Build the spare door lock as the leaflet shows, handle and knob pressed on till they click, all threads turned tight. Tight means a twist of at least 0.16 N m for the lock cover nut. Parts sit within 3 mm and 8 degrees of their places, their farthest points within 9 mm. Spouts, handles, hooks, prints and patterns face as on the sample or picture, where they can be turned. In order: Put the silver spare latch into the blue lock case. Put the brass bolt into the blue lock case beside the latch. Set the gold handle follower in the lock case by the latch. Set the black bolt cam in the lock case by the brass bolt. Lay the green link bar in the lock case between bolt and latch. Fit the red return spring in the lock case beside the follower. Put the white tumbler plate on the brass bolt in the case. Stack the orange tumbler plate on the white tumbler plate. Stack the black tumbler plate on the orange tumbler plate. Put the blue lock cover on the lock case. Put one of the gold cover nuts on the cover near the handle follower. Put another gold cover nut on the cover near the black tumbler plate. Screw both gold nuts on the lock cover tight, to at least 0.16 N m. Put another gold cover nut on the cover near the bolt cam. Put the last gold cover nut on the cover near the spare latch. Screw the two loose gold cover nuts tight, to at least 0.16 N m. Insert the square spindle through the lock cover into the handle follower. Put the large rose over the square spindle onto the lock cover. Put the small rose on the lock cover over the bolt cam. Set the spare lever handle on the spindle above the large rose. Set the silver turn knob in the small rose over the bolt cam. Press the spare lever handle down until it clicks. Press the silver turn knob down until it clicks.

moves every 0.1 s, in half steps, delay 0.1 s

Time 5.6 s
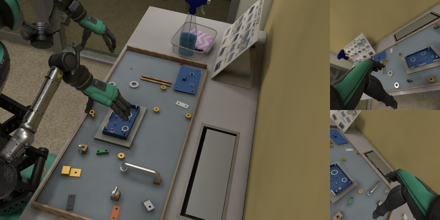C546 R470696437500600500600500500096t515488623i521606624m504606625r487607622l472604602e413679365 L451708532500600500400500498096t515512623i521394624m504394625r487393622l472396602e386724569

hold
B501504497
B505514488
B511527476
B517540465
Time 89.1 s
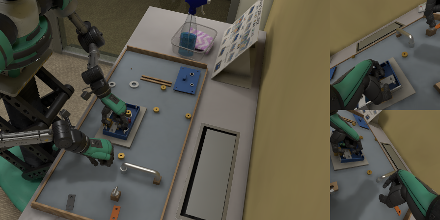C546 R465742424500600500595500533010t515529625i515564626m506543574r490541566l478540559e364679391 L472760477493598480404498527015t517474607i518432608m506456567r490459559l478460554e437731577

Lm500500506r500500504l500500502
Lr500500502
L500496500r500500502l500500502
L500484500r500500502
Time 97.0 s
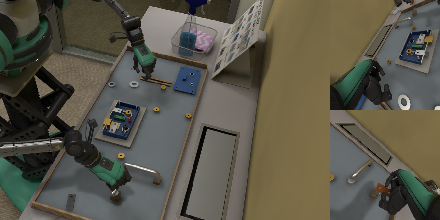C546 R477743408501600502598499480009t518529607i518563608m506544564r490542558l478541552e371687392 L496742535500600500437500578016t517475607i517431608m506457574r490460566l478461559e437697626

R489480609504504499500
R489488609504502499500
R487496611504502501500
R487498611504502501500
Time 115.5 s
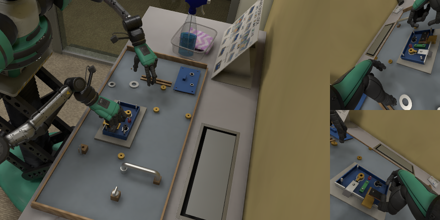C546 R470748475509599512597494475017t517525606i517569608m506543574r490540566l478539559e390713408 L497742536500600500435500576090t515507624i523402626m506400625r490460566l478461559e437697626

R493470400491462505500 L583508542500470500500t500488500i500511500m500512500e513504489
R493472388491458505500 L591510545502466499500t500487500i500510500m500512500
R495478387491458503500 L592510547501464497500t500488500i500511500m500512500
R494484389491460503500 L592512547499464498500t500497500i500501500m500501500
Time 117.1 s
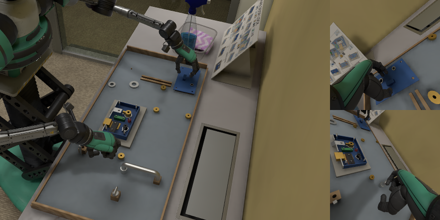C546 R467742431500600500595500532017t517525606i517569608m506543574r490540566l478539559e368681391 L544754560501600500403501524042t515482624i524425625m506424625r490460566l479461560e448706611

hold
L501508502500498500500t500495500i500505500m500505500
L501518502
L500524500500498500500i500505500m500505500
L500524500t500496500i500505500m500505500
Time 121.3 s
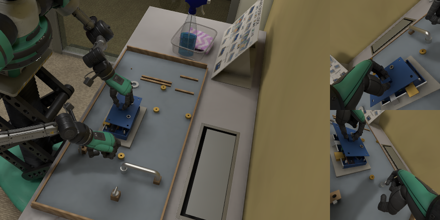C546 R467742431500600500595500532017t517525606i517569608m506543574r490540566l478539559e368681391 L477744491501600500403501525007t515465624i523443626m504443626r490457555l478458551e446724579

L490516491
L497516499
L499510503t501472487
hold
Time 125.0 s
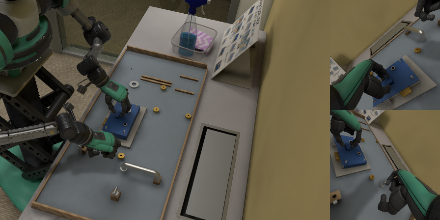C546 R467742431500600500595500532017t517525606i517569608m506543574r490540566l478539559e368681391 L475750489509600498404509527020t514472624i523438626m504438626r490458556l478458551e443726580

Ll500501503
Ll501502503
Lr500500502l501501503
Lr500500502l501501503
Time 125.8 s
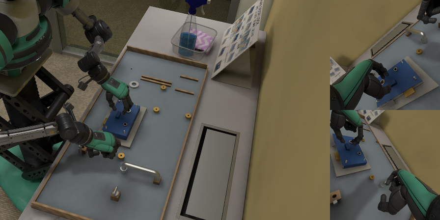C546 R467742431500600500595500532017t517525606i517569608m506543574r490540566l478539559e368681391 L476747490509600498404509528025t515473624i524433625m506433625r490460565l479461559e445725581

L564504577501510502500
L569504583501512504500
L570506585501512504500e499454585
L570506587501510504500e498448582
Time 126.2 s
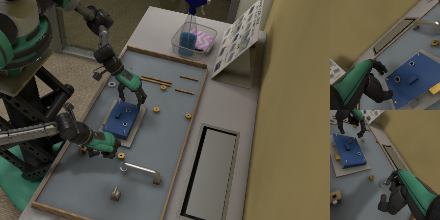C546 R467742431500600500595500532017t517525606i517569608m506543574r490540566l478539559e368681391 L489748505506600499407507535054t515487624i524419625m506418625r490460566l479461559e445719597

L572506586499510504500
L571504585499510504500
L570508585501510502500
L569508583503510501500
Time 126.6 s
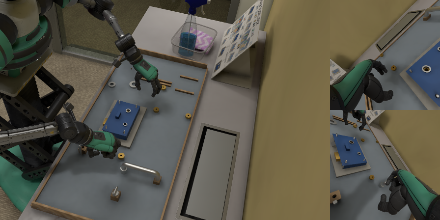C546 R467742431500600500595500532017t517525606i517569608m506543574r490540566l478539559e368681391 L503750523503600499409503542054t515488624i524419625m506418625r490460566l479461559e444709612

L562510577501510502500
L554510565501508502500
L539512549501506502500
L526516529
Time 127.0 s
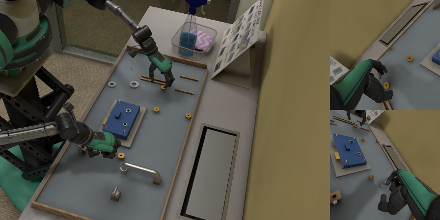C546 R467742431500600500595500532017t517525606i517569608m506543574r490540566l478539559e368681391 L517752539502600499413502549054t515488624i524419625m506418625r490460566l479461559e442701619

L513520517500502500500
L504522505
L500518500
hold
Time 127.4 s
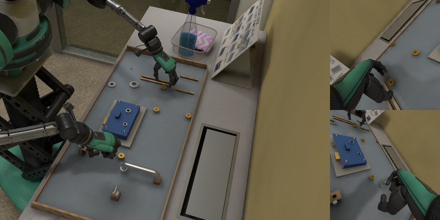C546 R467742431500600500595500532017t517525606i517569608m506543574r490540566l478539559e368681391 L520755544501600499414501550054t515488624i524419625m506418625r490460566l479461559e442701620

hold
hold
hold
L500508500t500496500i500503500m500503500
L500516500503500501500t500494500i500505500m500505500
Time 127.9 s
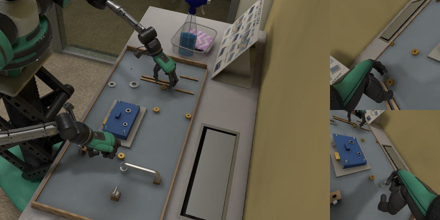C546 R467742431500600500595500532017t517525606i517569608m506543574r490540566l478539559e368681391 L520757543501600499414501550054t515488624i524419625m506418625r490460566l479461559e442702619

L500524500i500505500m500505500
L500524500t500496500i500505500m500505500
L500520500t500497500i500504500m500505500
L500512500t500497500i500504500m500505500
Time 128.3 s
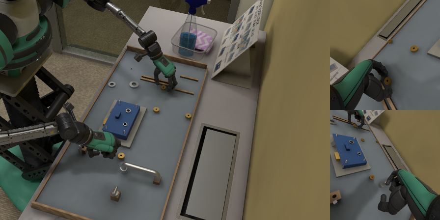C546 R467742431500600500595500532017t517525606i517569608m506543574r490540566l478539559e368681391 L520762544500600501414500550042t515482624i524425625m506425625r490460566l479461559e442703618

L500506500t500497500i500504500m500505500
Lt500497500i500504500m500505500
Lt500497500i500504500m500505500
Lt500497500i500504500m500505500
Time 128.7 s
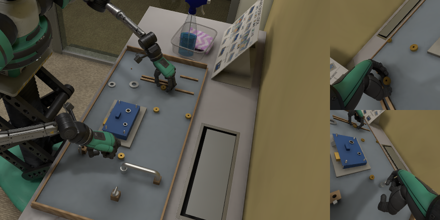C546 R467742431500600500595500532017t517525606i517569608m506543574r490540566l478539559e368681391 L520763543501600501414500550032t515478624i524430625m506431625r490460566l479461559e442704618

Lt500497500i500504500m500505500
Lt500497500i500504500m500505500
Lt500496500i500504500m500505500
Li500504500m500505500
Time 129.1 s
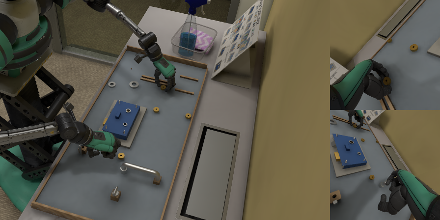C546 R467742431500600500595500532017t517525606i517569608m506543574r490540566l478539559e368681391 L520763543501600501414500550024t515475624i524435625m506437625r490460566l479461559e442704618

Lt500496500i500504500m500505500
Lt500501500i500504500m500500499
Li500505500m500499499
Lt501493499i500502500m500504499
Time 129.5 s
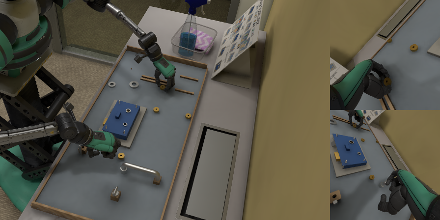C546 R467742431500600500595500532017t517525606i517569608m506543574r490540566l478539559e368681391 L520763543501600501414500550020t515474624i524439626m506440625r490460566l479461559e442704618

L500498500t501486497i499503498m500507498r500500497l500500498
L497488499t501489498i499501499m500505499l501500497
L495474493i499503498r500500497
L481460473t501489497i499505498m499506497r500500497l501499497
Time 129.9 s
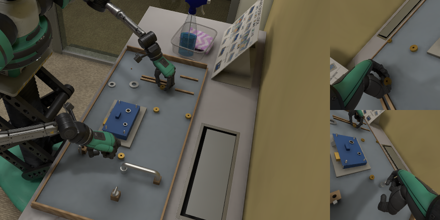C546 R467742431500600500595500532017t517525606i517569608m506543574r490540566l478539559e368681391 L520762543501600501414500550017t515472624i524439625m506441625r490460564l479461558e442704618

L464452449t501488497r500500497
L450454429r500500497l500500498e515508482
L444460418t501486496i499506498m500507497r500500497l500500498
L443466414t501485496i499507498l500500498
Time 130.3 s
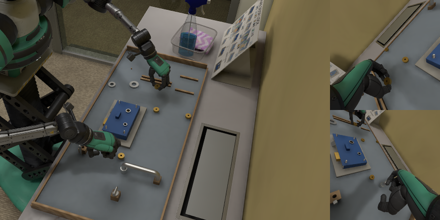C546 R467742431500600500595500532017t517525606i517569608m506543574r490540566l478539559e368681391 L514753534501600501414500550016t515472624i523439625m506442625r490460560l479460554e443704616

L443470414t501484495i499508498m500508497r500499498l500499498
L442474417
L443476421r499499499l500499499
L452482432501500502500r499499499l500499499
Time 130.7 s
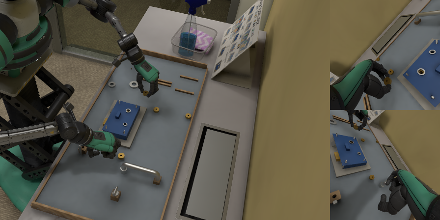C546 R467742431500600500595500532017t517525606i517569608m506543574r490540566l478539559e368681391 L500746514501600501413500550016t515471624i524439625m506442625r491459557l479460552e447710607

L463490445
L476502464
L486512480t500485496m500509496r500499499
L493520492
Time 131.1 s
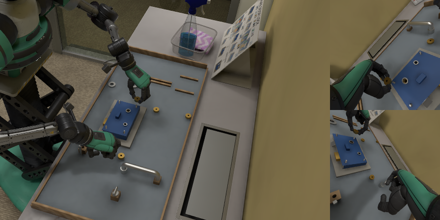C546 R467742431500600500595500532017t517525606i517569608m506543574r490540566l478539559e368681391 L493745504500600501413500550016t515471624i524439625m506442625r490458557l478459551e450715597

L497520497
hold
hold
L501500502
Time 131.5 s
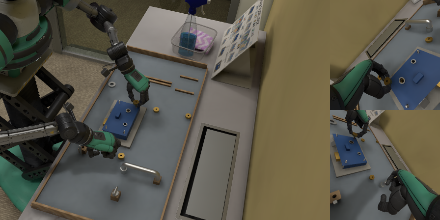C546 R467742431500600500595500532017t517525606i517569608m506543574r490540566l478539559e368681391 L493749503500600501413499550016t515472624i524439625m507442625r490458556l478459551e449716597

hold
hold
L500500500499498498500e503496503
L500502500501498496500
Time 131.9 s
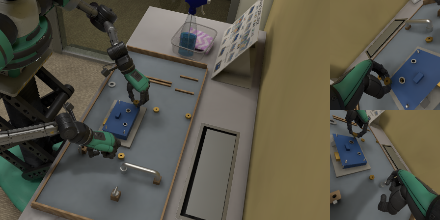C546 R467742431500600500595500532017t517525606i517569608m506543574r490540566l478539559e368681391 L493749503500600501413499550016t515472624i524439625m507442625r490458556l478459551e448716597

L500504500
L502504499
L503504501
L503504501
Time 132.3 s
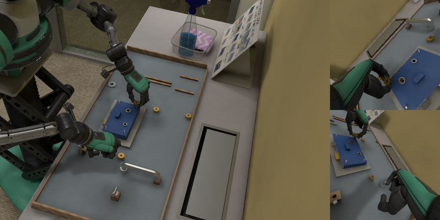C546 R467742431500600500595500532017t517525606i517569608m506543574r490540566l478539559e368681391 L493750503502600501413501549016t515472624i524439625m507442625r490458556l478459551e449716597

L500508500
L498510501
L498510501
L500510500
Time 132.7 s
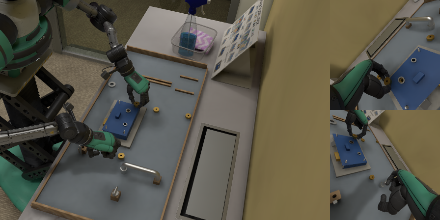C546 R467742431500600500595500532017t517525606i517569608m506543574r490540566l478539559e368681391 L493751503502600501413501549016t515472624i524440625m507442625r490458556l478459551e448716597

L500506500
hold
hold
L500500500500518500500
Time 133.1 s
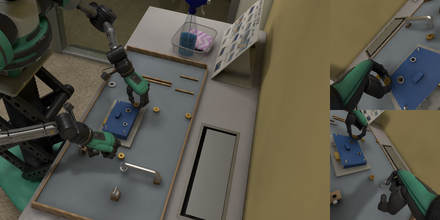C546 R467742431500600500595500532017t517525606i517569608m506543574r490540566l478539559e368681391 L493752503502600501413501549016t515472624i524440625m507442625r490458556l478459551e448716597

L500500500500540500500t501483496i499507498r500499500
L500500500500562500500
L500500500501576502500
L500500500499582503500
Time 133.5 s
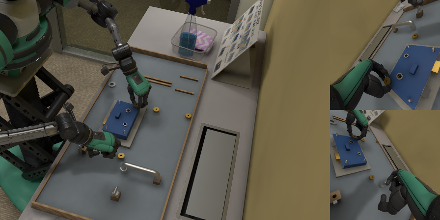C546 R467742431500600500595500532017t517525606i517569608m506543574r490540566l478539559e368681391 L493752503502600501433501575016t516471625i524439625m507442625r490457556l478459551e449713601

L500500500498580501500
L500500500498570501500
L500500500498556501500
L500500500498532501500
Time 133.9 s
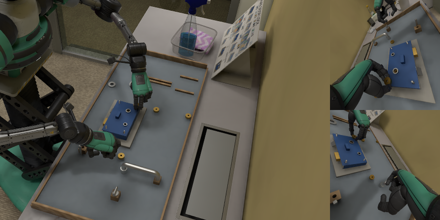C546 R467742431500600500595500532017t517525606i517569608m506543574r490540566l478539559e368681391 L493752503502600500481500598016t516471625i524439626m507442625r490457556l478459551e453707603

L498500501500512500500
hold
hold
Rt500499502i500501502m500500501 L500500500
Rt501494509i500508510m499501511
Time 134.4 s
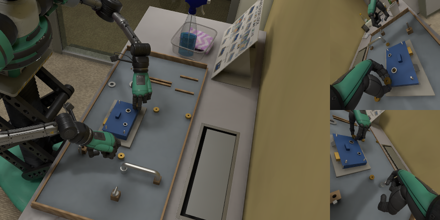C546 R467742431500600500595500532017t517525606i517569608m506543574r490540566l478539559e368681391 L493752503502600500490500599016t516471625i524439626m507442625r490457556l478459551e454706602

Rt501482516i501522516m499509531
Rt500471515i504530513m499537546
Rt500472507i505522505m501559536
Rt498482500i504509500m501544517
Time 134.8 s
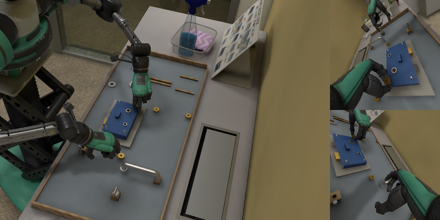C546 R467742431500600500595500532067t518501624i519599626m505565618r490540566l478539559e368681391 L493752503502600500490500599016t516471625i524439626m507442625r490457556l478459551e454706602

Ri504505499m501527502
Rt498497499m500511499
hold
Rm500503500
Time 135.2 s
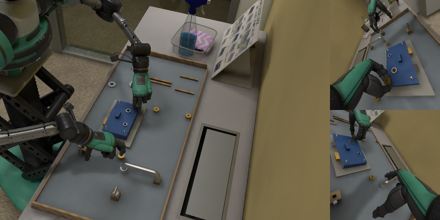C546 R467742431500600500595500532096t516489623i524606624m506605625r490540566l478539559e368681391 L493752503502600500490500599016t516471625i524439626m507442625r490457556l478459551e454706602

hold
R503502503500494500500t500511501i500495501m500493500
R510508511500484500500t500516501i500490501m500488500 Lt499484495
R520518525500468500500t500516501i500488501m500488500
R532530540500450500500t500514500i500488500m500488500
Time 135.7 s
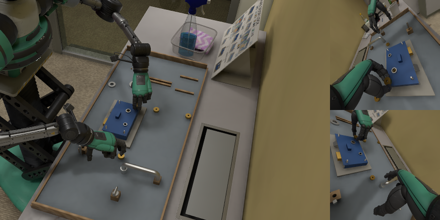C546 R467742431500600500594500535092t515495624i524602625m506602625r490540566l478539559e369683391 L493752503502600500490500599016t516471625i524439626m507442625r490457556l478459551e454706602

R539538548500438500500t500507500i500489500m500488500
R541538549500436500500t500502500i500495500m500494500
R535534543500442500500t500507500r500500499l500500499e572542529
R528530535500454500500t500502500i500499500m500498500r501500500l501500500e561528527
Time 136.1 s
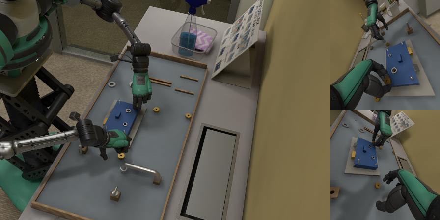C546 R475750441500600500571500570061t515510624i524586626m506586625r490540566l478539559e382694395 L493752503502600500490500599016t516471625i524439626m507442625r490457556l478459551e454706602

R519526523499468498500i500496500m500496500r500500501
R508524510r500500501
R501518502t500502500i499500500m500499500
R499508498500500500500t499500500i500499500m500499500
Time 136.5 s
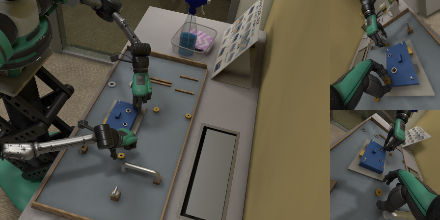C546 R479756446500600500552500586056t515512624i524583626m506583625r490540566l479539559e391699400 L493752503502600500490500599016t516471624i524439626m507442625r490457556l478459551e454706602

Rt500499500
hold
Rt500499500i500499500
R500504500t500505500i500496500m500495500
R500510500498500501500i500495500
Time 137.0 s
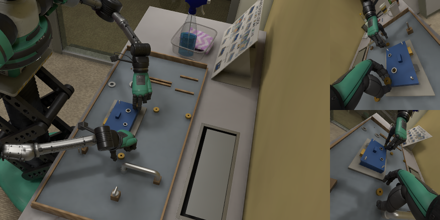C546 R479757446500600500552500586055t515512624i524582626m506582625r490540566l479539559e391699400 L493752503502600500490500599016t516471624i524439626m507442625r490457556l478459551e454706602

R501518502t500505500i500495500m500495500
R501524502t500504500i500495500m500495500
R500524500t500504500i500494500m500495500
R499518498i500494500m500495500
